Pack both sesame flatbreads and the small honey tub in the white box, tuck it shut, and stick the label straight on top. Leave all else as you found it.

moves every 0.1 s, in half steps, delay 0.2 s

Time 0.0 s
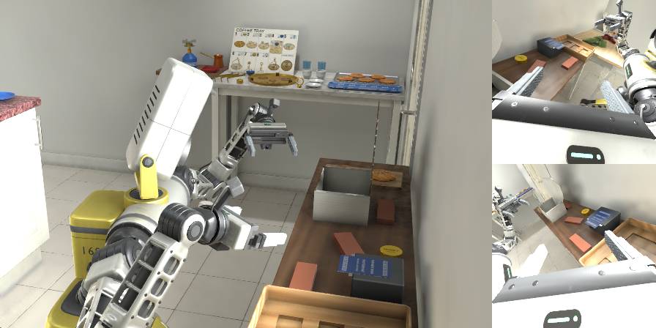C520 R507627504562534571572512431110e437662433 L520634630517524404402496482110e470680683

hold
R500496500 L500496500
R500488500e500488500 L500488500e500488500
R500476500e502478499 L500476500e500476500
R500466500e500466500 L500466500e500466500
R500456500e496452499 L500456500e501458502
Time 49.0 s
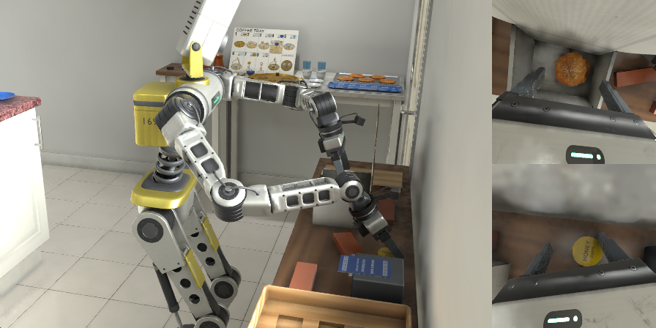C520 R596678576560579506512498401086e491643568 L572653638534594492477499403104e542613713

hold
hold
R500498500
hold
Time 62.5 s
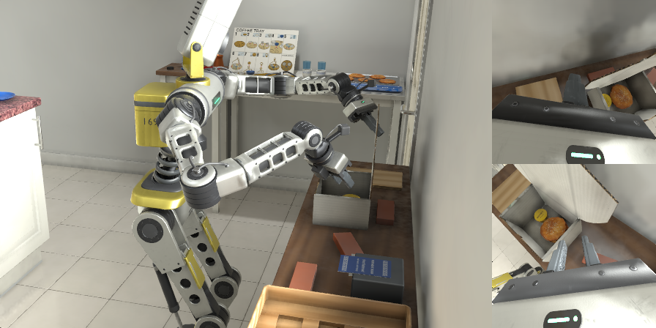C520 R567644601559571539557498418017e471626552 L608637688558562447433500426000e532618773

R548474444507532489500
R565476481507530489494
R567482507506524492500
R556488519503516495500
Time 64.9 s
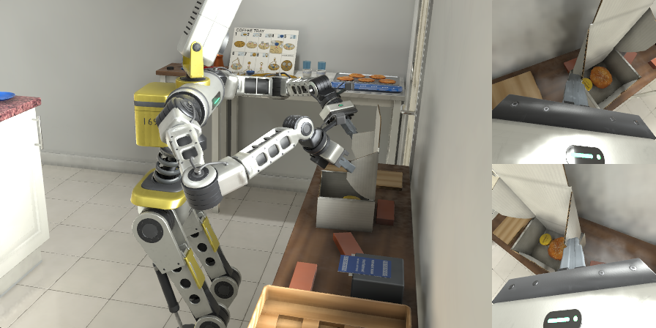C520 R571637610568562539550500413000e476628554 L586637676544562435417500444000e530619775

R511500507500464500500 L505500490500536500500
R516500504500464500521 L511500488500536500519
R519500501500466500500 L516500489500536500500
R519500501499466498520 L516500491500536500520
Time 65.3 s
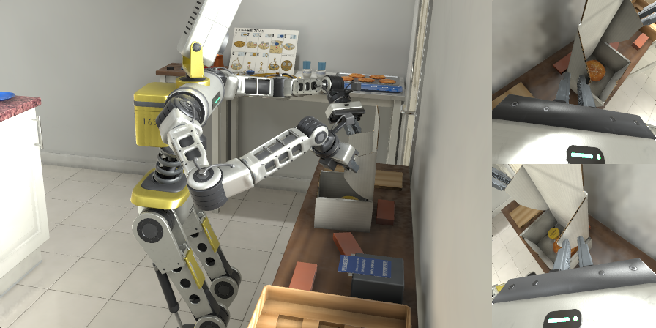C520 R573637612555562556572500430033e480630556 L587637674524562425405500469033e532620772

R522502504499464498500 L519500486499536498500
R526500509500464500513 L520500482499534498513
R527502513500466500500 L517500478500534500500
R522500517500466500500 L512498476500534500500
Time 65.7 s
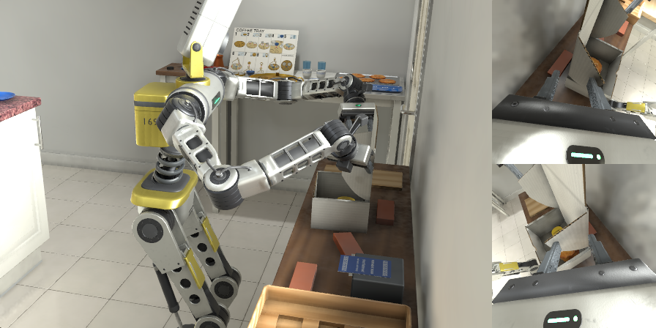C520 R578637613537561569588500452066e492631562 L591637671503562421400500496066e537621761

R515500516500472500500 L505500476500528500500
R509500516499480498500 L500502479499520498500
R503500512499490498500 L499502488501510498500
hold
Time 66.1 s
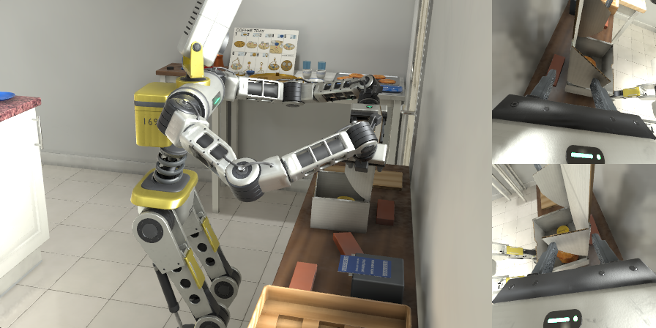C520 R581637616522561576596500473066e502629569 L592637666486561422402500518066e542619749

hold
hold
R502500499500500500497 L495502489500498500497
R500500500499498502500 L487502477
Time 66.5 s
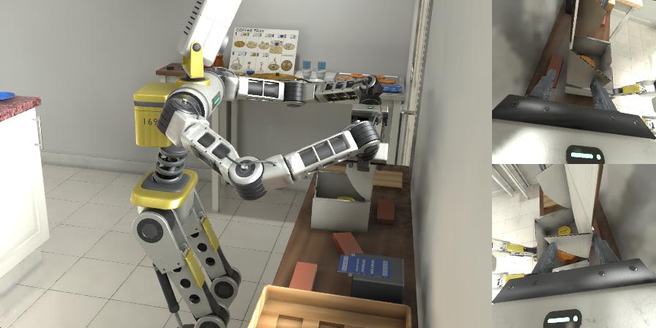C520 R581637617521561576597500474066e502628569 L592637666485562423402501520066e542619748

R500500500499496502500 L485502471501496502500
R500500500500496500500 L486500473
L489500484500498500500
L496500495
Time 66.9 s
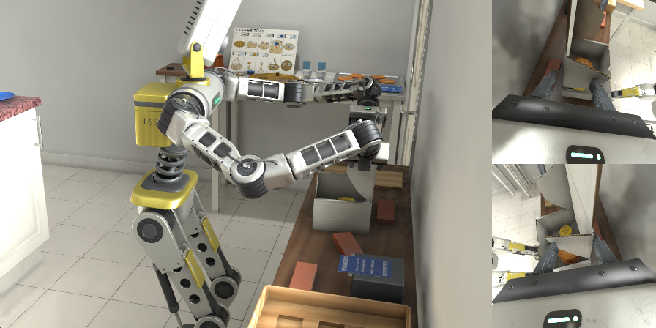C520 R581637616518562576597500476063e504628570 L589637661486562423402500518063e542620747

R500500500500500500497 L500500500500498500497
hold
hold
hold
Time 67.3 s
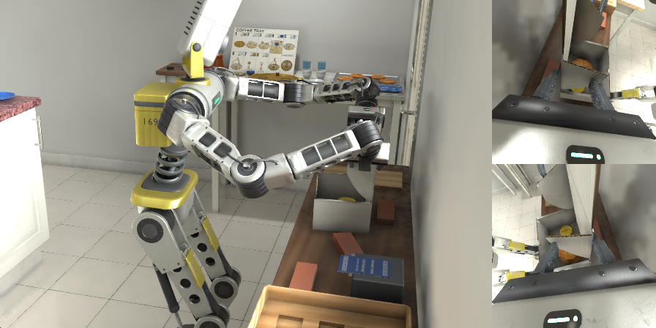C520 R581637616518562577597500477060e504628570 L589637660487562423401500517060e542620748

hold
R497502490500494500494 L494502493499498498492
R492502481499490498492 L486502487498498492500
R485506484498490486500 L479508492496498480500
R477510492496494474500 L473512500495500470500
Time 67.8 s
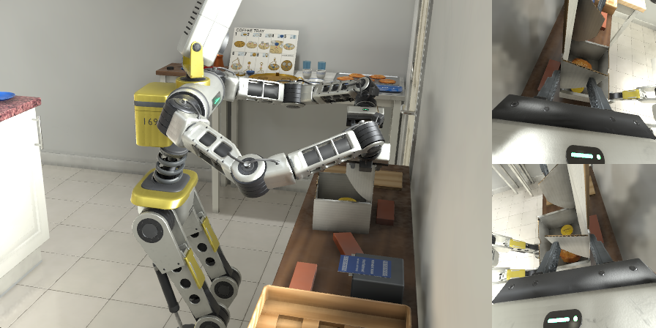C520 R581637615516562577598500480052e504627570 L588637659488562422401501516052e542620748

R471514500494498466500 L470514505494500466500e478516554
R470514505494500464500 L472516504494500464500e477516550
R472518504494500464500 L474520504494500464500e476520545
R474520505493500462500 L476522503494500464500e476516540
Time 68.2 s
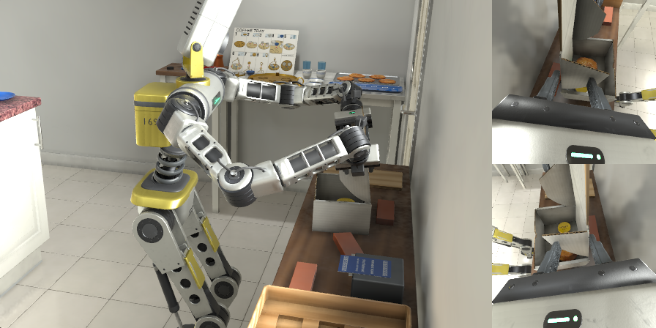C520 R575640614528560575596476484053e493633563 L581640659505559419405528515052e537625761

R476522505495500462500 L476524503496500466500e477514536
R476524505496498464500 L478524502496500466500e476520532
R478526504494498464500 L480524502494502464500
R480526504494500464491 L482522501494502464491
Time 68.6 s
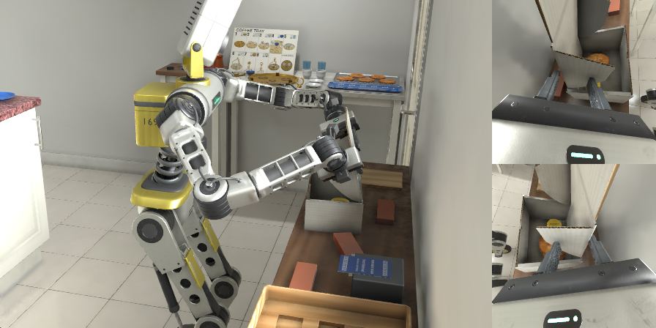C520 R569644615544553573584448486053e478638558 L576645660521552417417554513052e532629769

R484524503492496465500 L484520503498504465500
R488524501487492469492 L490518503502508466485
R494522500485492469500e474502497 L494520502507510467500
R496520499483490470493 L496520501509510468493
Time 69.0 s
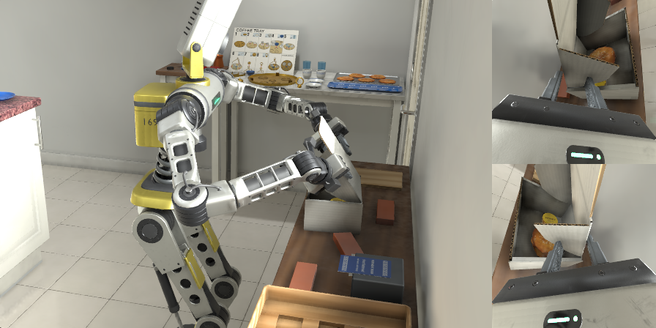C520 R565648615555545571570429491037e469640556 L573649661530544415432572513036e528632773

R496518499479488473500 L496518501512510469500
R496516499476488476495 L496518501514510471496
R498512501479492479500 L496514501512508476500
R498510501485494486500 L499510502509506483500
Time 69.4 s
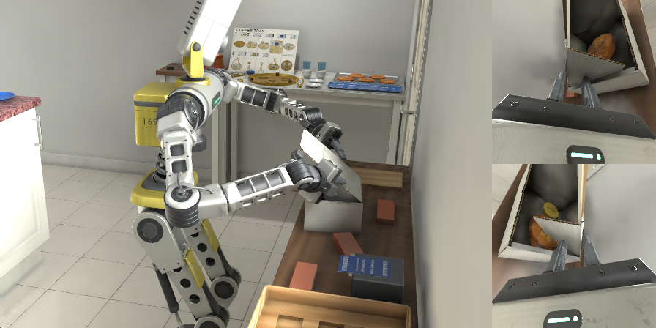C520 R564653615559543569550414511026e464641556 L572653661535542416457586526026e526633775

R500506500491496492500 L500508500505504490500
hold
hold
hold
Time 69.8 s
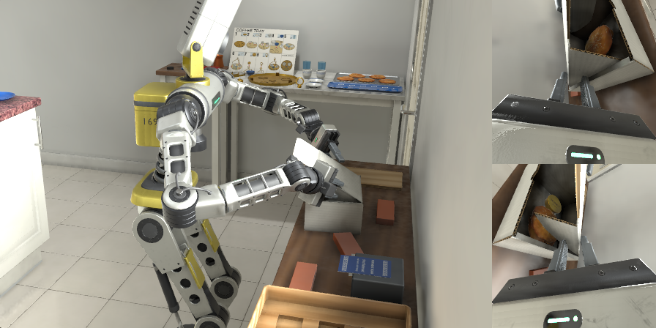C520 R563654615560543567543412519026e463641556 L571654662536542417466589530026e525634775

R504496501503500510500 L504496501503500510500
R507488494503500518500 L506488505504500520500
R509482466505502524500 L510474533503496524500
R512482442507502529497 L507458560502492527504
R534488459507504531500 L488432551496484522500
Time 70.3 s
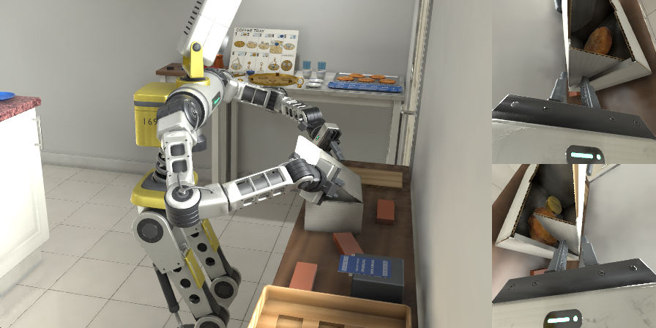C520 R564652613556547568551415517026e466639556 L572652663532547417457585531026e526629776

R557496489510508533497 L469416528491476517503
R566498504510510533500 L463412517488470516500e489466520
R566498505510508533500 L462414513490468515503e497468511
R566498505510508533500 L464424506490470515500e505472503
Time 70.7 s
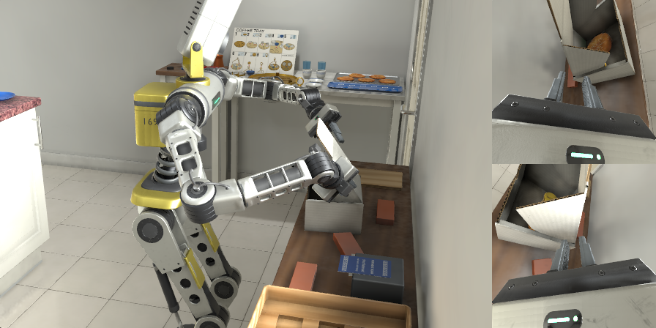C520 R572650606547554569568427510020e477638558 L569639672534549420442578523033e523623782

R566498505510510533495 L468438499488470516500
R564500506510510533500 L471450494489470518500
R559502508509510531496 L474458489489470518506
R548510513509510531500 L478468483488470516500
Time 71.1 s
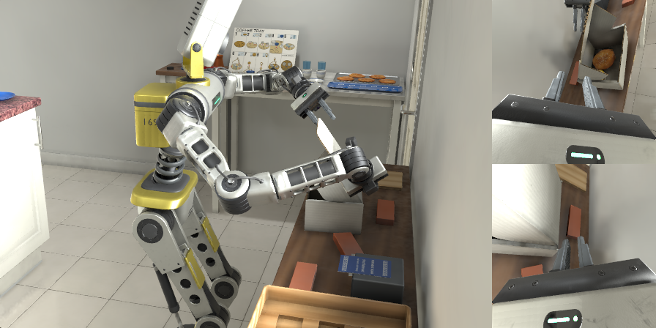C520 R588650608536560572586450499015e501634570 L560621674548548427429570499036e525616782

R537520518510510533496 L480476481490470515503
R515534531510510533500 L481480478490468515500
R493548542509510531495 L481480478488468516503
R481550541507508525500 L479482477488470516500
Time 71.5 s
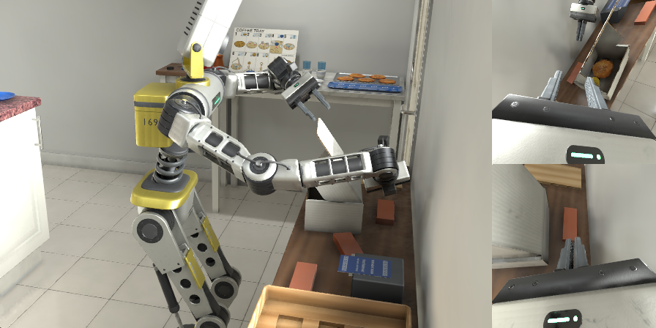C520 R597652611526562574595470491005e512628579 L556615671557549434424561479045e531614774

R481540535508506519500 L479482477490470515500
R489522518 L481484478490468515500
R495508506 L481484478490468515506
R498500501500500500500 L479482479490470515500e516452433
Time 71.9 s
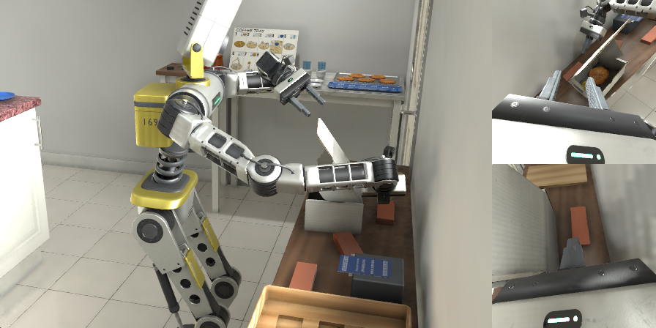C520 R594662620519561577598490484000e512633583 L551611666566551444425549456048e540609759

R499500498 L477482480490470515500e508438441
L479484479490470515500e502440443
L479486477488470516505e496442445
L480490475488470516500e490442447
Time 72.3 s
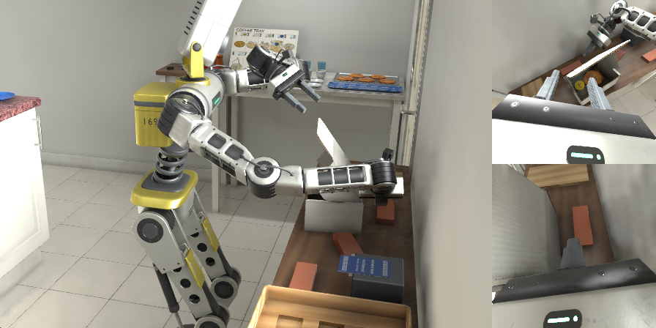C520 R594662620518561577598491484000e512633583 L547607661571555457433536435054e543598744

L481496472490470515503e488448445
L484506467490470515500e488458445
L489514462488470516503e486466444
L493526454488470516500e481466443
